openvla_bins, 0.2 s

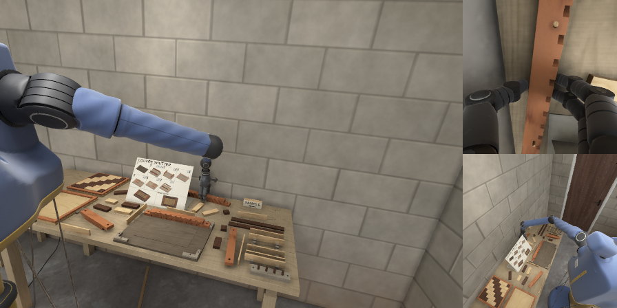R -186 302 1547, -5 91 40, -27 37 -89, 43, tips 0 -32 176, 15 35 178, -15 32 178. Base. Camera 790, 9 -95 -29

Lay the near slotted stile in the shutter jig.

128 128 129 128 128 128 58 128 134 126 128 121 127 128 125 127 128 128 128
